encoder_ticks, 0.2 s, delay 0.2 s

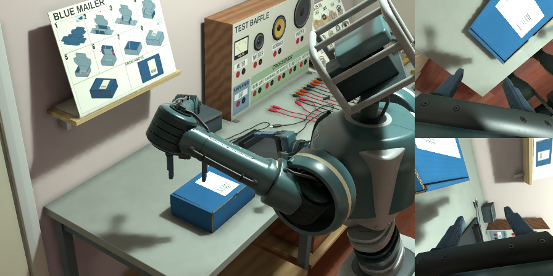R joints 55 64 -100 137 -30 -76 12, 438 -214 940, 97 2 -25, 25 0 97, 80. L joints 120 27 -122 98 115 -71 0, 462 119 1002, 0 1 -100, -86 -50 -1, 80. Torso joints 397. Base. Camera -376 1104 1858, 53 -68 -50, -79 -61 -1
2674,2777,915,3612,1708,1183,2182,80,3408,2353,658,3166,3351,1239,2048,80,397,0,0,2048

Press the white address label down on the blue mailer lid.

done
